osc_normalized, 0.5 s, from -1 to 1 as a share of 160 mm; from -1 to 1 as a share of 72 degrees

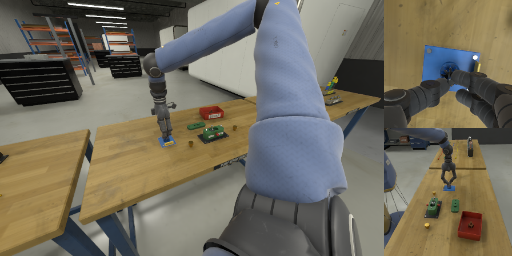R 661 -422 61, 0 -1 -100, -96 28 0, 5, tips 0 -9 176, 15 14 175, -15 23 178. Camera 117 -72 475, 59 -62 -52, -73 -69 0

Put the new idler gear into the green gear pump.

[-0.092, -0.122, 0.425, 0.002, -0.001, 0.028, 1.00, 0.000, 0.000, 0.000, 0.000, 0.000, 0.000, 0.000, 0.000, 0.000]
